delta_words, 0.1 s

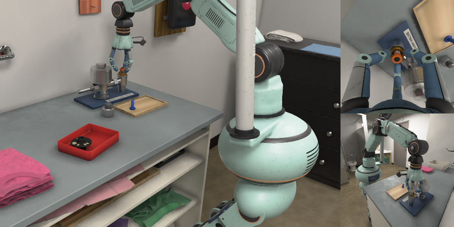R -180 482 1613, 0 100 -1, -25 -1 -97, 35, tips 0 -26 147, 22 13 147, -22 13 147. Base. Camera 607, 3 39 92, 100 -7 0

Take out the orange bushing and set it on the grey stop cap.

R right 0 close 21t500513500i489494500m511494500 B500500500
